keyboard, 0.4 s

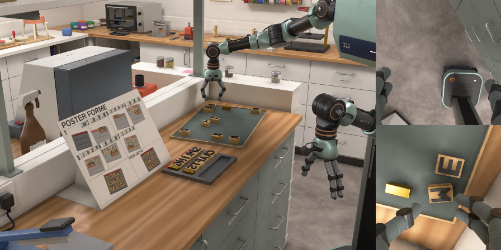R 124 692 2193, 0 100 0, -100 0 4, 46, tips 0 -32 146, 12 31 147, -12 31 147. L 394 651 1221, 0 100 0, -41 0 91, 126, tips 0 75 145, 12 -74 147, -12 -74 147. Base. Camera 760, 0 36 93, 100 0 0

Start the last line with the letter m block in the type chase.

R> a1 s1 x1 L> a1 f1 s1 B 2 2 0.0
